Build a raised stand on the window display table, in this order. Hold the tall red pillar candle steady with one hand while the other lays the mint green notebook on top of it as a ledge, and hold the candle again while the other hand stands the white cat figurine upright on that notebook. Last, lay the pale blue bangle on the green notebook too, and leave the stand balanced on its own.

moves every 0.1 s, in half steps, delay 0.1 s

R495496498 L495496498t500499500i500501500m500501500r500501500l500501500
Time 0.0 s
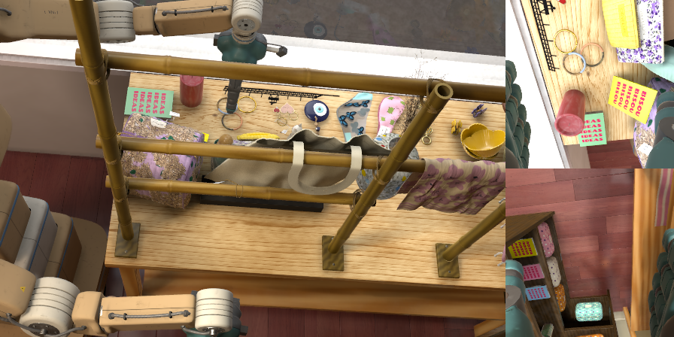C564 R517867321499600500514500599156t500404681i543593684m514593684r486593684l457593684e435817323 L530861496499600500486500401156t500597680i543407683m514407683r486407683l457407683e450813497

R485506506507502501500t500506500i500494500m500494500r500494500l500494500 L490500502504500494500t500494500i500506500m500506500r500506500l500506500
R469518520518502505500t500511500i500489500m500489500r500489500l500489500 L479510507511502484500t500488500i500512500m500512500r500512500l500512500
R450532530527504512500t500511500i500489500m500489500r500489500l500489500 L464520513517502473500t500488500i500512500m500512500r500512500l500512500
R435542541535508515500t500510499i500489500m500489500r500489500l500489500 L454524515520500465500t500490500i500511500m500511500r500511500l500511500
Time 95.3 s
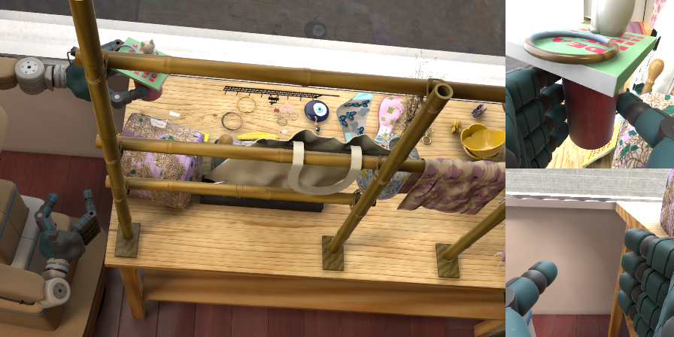C564 R420924423506506600600498494077t500446680i543549683m514549683r486549683l457549683e363857356 L466850483600503508509496400058t500544680i543460683m514460683r486460683l457460683e318837476

L541544539500490500500
L542550543500490500500
L540556542500492500500
L537560541499492498500
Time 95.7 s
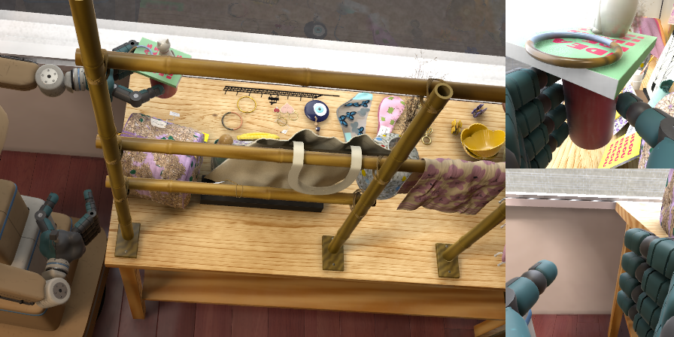C564 R420924423506506600600498494077t500446680i543549683m514549683r486549683l457549683e363857356 L476861492599503515515496401058t500544680i543460683m514460683r486460683l457460683e328843484

L535564541
L534566540500496500500
L534568538501496502500
L530570535
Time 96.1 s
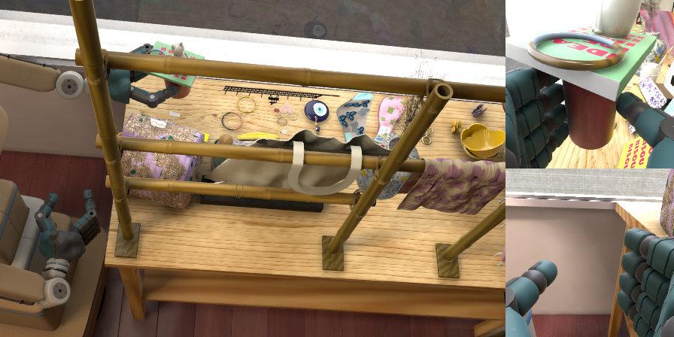C564 R420924423506506600600498494077t500446680i543549683m514549683r486549683l457549683e362857356 L484876500598502518518495402058t500544680i543460683m514460683r486460683l457460683e340847490

L526568530500496500500
L522564525500496500500
L518558521l500513497
L513550516
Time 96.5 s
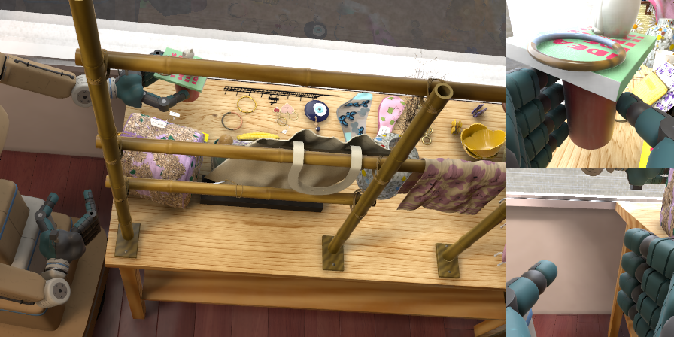C564 R420924423506506600600498494077t500446680i543549683m514549683r486549683l457549683e362858356 L491893507598502520520496402058t500544680i543460683m514460683r486460683l457460683e354851492

L510540513500498500500
L508530509
L505522507
L503512503
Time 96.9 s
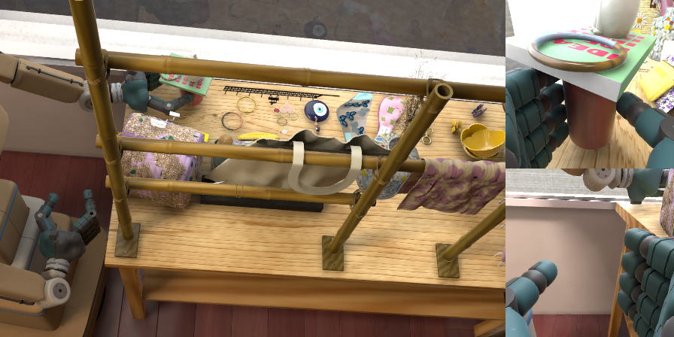C564 R420924423506506600600498494077t500446680i543549683m514549683r486549683l457549683e362858356 L493901510598502520520496402058t500544680i543460683m514460683r486460683l457460683e361853491

L500502500
hold
hold
L497494499
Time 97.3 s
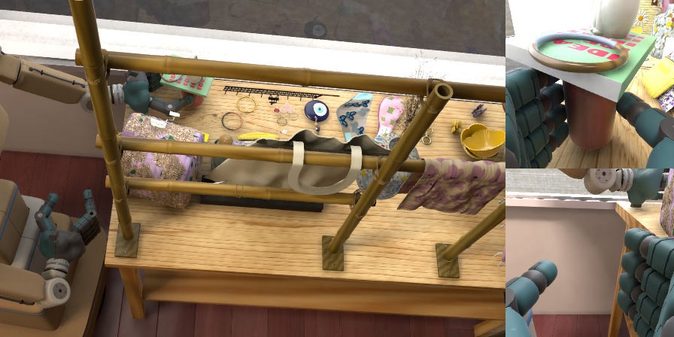C564 R420924423506506600600498494077t500446680i543549683m514549683r486549683l457549683e362858356 L493902510598503520521496402058t500544680i543460683m514460683r486460683l457460683e362853491

L497496499
L500498500501500502500
L500500500502500504500
L500500500502500506500
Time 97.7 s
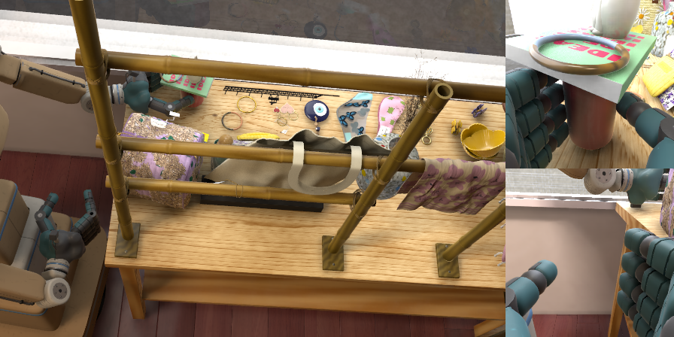C564 R420924423506506600600498495077t500446680i543549683m514549683r486549683l457549683e362858356 L494903510598504521521496402058t500544680i543460683m514460683r486460683l457460683e362853491

L497502499
L497502499502500504500
L497502499500500504500
L500500500500500504500
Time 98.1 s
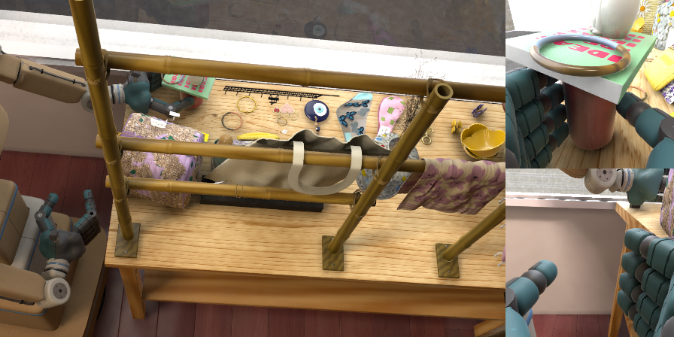C564 R420924423506506600600498495077t500446680i543549683m514549683r486549683l457549683e362858356 L494905510598508521521498402058t500544680i543460683m514460683r486460683l457460683e362853491

L498500501502500504500
L500500500502500504500
L499500498502500504500
hold
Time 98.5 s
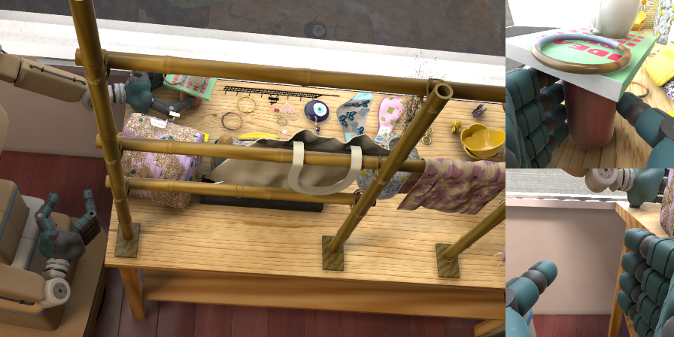C564 R420924423506506600600498495077t500446680i543549683m514549683r486549683l457549683e362857356 L494906511597511521521500402058t500544680i543460683m514460683r486460683l457460683e362852492

hold
Lt500480496i500510498m500510498r500510498l500511497
Lt500492499i500504500m500504500r500504500l500505499
Lt500501500i500499500m500499500r500499500l500499500
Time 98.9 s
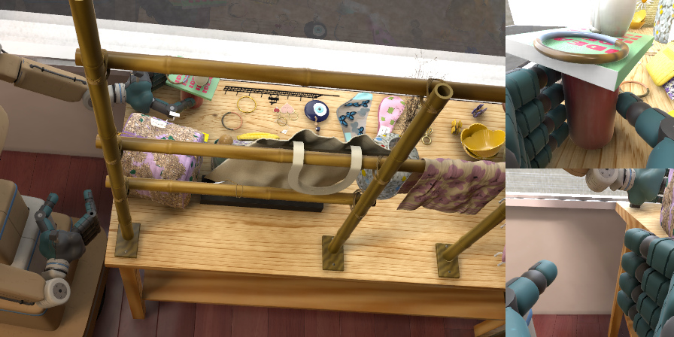C564 R420924423506506600600498495077t500446680i543549683m514549683r486549683l457549683e362857356 L494906511597511521521500402058t500544680i543460683m514460683r486460683l457460683e362852492

Lt500501500
Lt500501500i500498500m500498500r500498500l500498500
Lt500501500i500498500m500498500r500498500l500498500
Lt500504500i500495500m500495500r500496500l500496500
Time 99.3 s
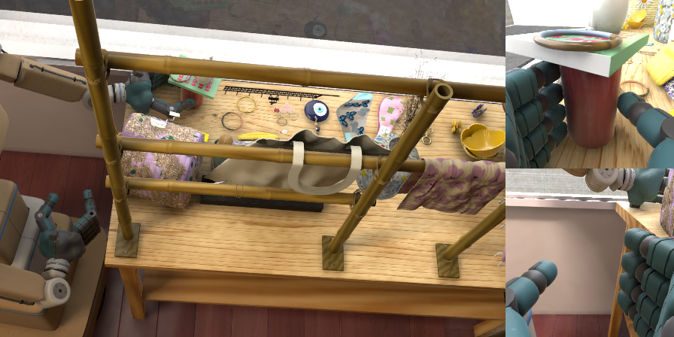C564 R420924423506506600600498495077t500446680i543549683m514549683r486549683l457549683e363857356 L494906511597511521521500402064t500547680i543457684m514457684r486457684l457457684e362853492

L497498499t500508500i500491500m500491500r500493500l500493500
Lm500493500
Lt500504501i500495500
Li500499500m500499500
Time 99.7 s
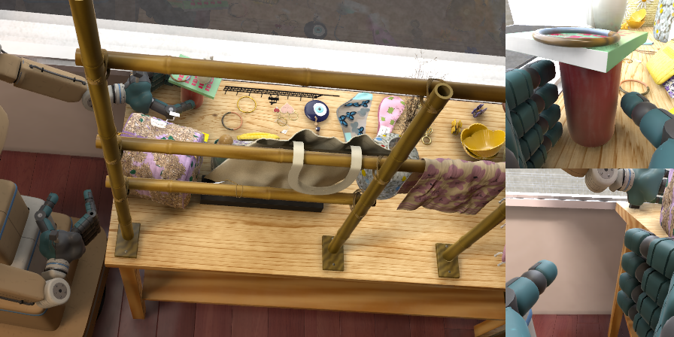C564 R420924423506506600600498495077t500446680i543549683m514549683r486549683l457549683e362857356 L494906511597511521521500402077t500553680i543450684m514450684r486450684l457450684e362853492

L482494495t500505501i500495500m500495500r500495500l500495500
L458492490t500505500
L437492486i500495500m500495500r500495500l500495500
L432492484
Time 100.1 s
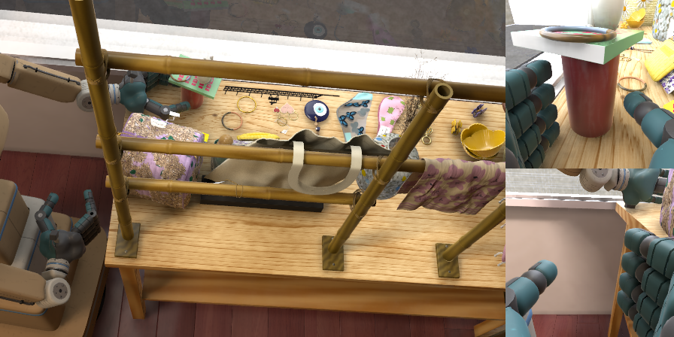C564 R420924423506506600600498495077t500446680i543549683m514549683r486549683l457549683e363857356 L486906509597512521521500402085t500557681i543446684m514446684r486446684l457446684e355851491

L432494484
L437494486
L444494487
L456494489
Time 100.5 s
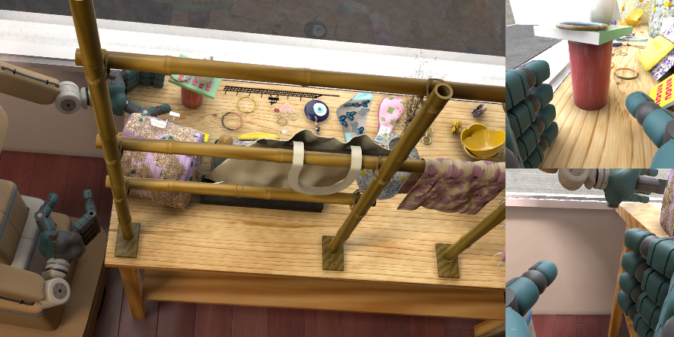C564 R420924423506506600600498495077t500446680i543549683m514549683r486549683l457549683e363857356 L473905506597512521521500402087t500558680i543445684m514445684r486445684l457445684e343849487

L471494493
hold
hold
hold
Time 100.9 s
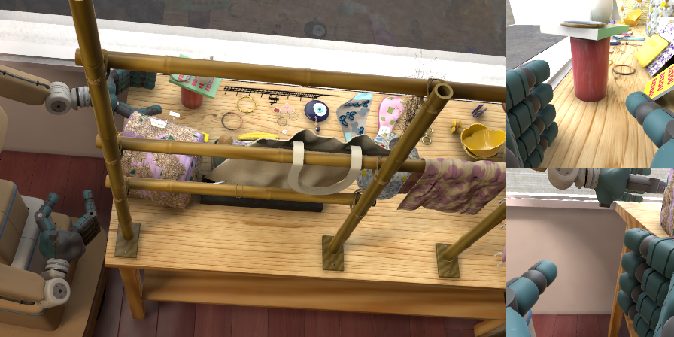C564 R420924423506506600600498495077t500446680i543549683m514549683r486549683l457549683e363857356 L469905506597511521521500402087t500558680i543445684m514445684r486445684l457445684e340848487

hold
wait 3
L498496501
hold
hold
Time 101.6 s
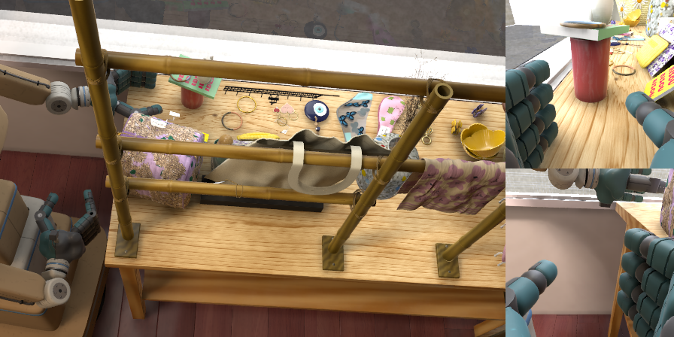C564 R420924423506506600600498495077t500446680i543549683m514549683r486549683l457549683e363857356 L470905506597511521521500402087t500558680i543445684m514445684r486445684l457445684e340848487

hold
hold
hold
hold
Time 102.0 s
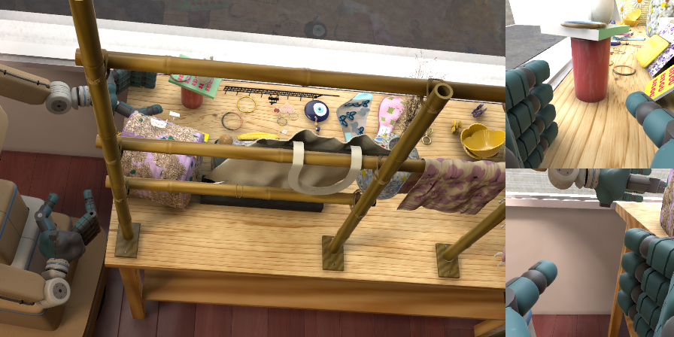C564 R420924423506506600600498495077t500446680i543549683m514549683r486549683l457549683e363857356 L470905506597511521521500402087t500558680i543445684m514445684r486445684l457445684e340848487

hold
hold
hold
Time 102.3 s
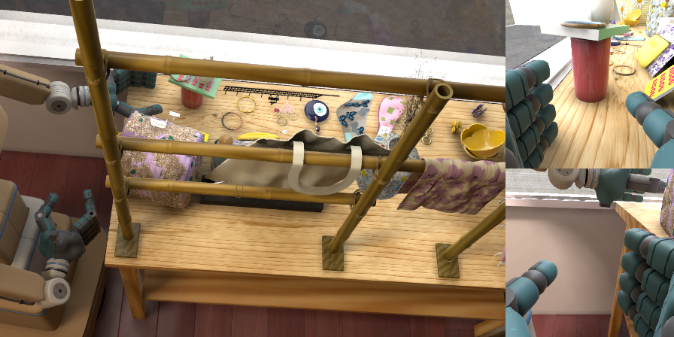C564 R420924423506506600600498495077t500446680i543549683m514549683r486549683l457549683e363857356 L470905506597511521521500402087t500558680i543445684m514445684r486445684l457445684e340848487

hold
hold
hold
hold
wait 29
done
